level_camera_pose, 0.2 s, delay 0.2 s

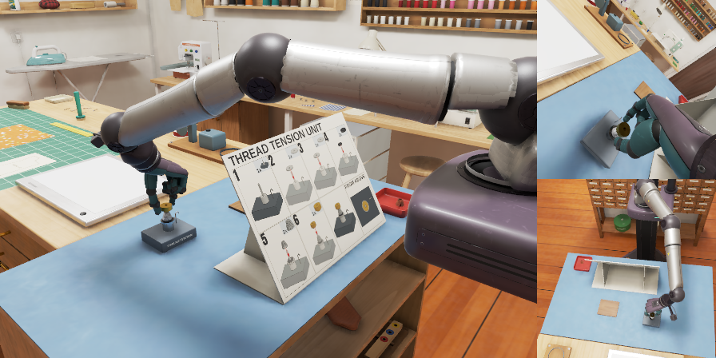R -240 451 914, 0 100 0, 47 0 88, 20, tips 17 22 125, 17 69 125, 7 44 65, -10 41 58, -22 41 52. Base. Camera 546, 0 39 92, 100 1 0
R440613479500600500547500588020t500500500i500500500m500500500r500500500l500500500 B500500500

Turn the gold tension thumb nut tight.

R440613478500600500461500592022t498499500i499503500m499500509r500499505l501497506
